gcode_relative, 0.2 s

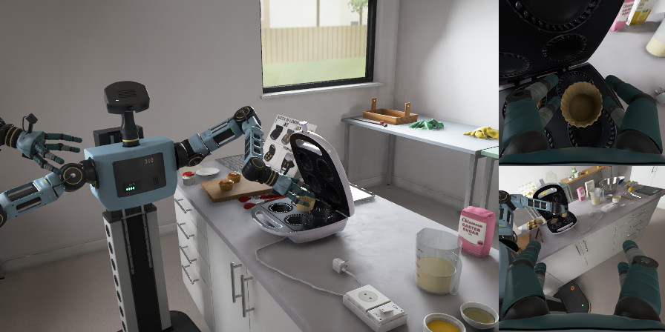R 319 -269 406, 45 79 -41, 79 -57 -22, 112, tips 19 -66 131, 19 66 131, -19 66 131, -19 -66 131. L 541 461 153, 44 74 -52, 86 -51 -1, 65, tips 19 40 131, 19 -41 131, -19 -40 131, -19 40 131. Base. Camera 1547 -449 700, -79 53 -30, 56 82 -5

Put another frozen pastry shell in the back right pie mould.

T2 G91 G1 X1.3 Y0.1 Z0.0 A0.0 B0.0 C0.0 S64.9
T2 M100 (middle) 0.0 -0.2 1.1
